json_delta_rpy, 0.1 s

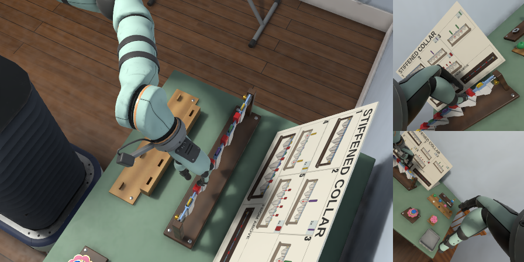R 469 -288 383, 0 0 -100, 100 0 0, 81, tips 13 -10 103, 18 89 104, 3 90 105. L 681 59 159, 3 -5 -100, -100 -9 -3, 6, tips 11 -25 105, 13 -51 106, 6 -37 53. Camera 819 -183 904, -22 40 -89, 88 48 0

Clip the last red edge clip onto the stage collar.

{"right": {"position": {"x": 0.0, "y": -0.1, "z": 0.0}}, "left": {"position": {"x": -17.5, "y": 7.1, "z": 9.8}, "grip": 0.28, "thumb": {"thumb_x": -0.1, "thumb_y": 5.1, "thumb_z": 0.1}, "index": {"index_x": -0.1, "index_y": -5.0, "index_z": 0.8}, "middle": {"middle_x": 0.0, "middle_y": -1.0, "middle_z": 3.2}}}
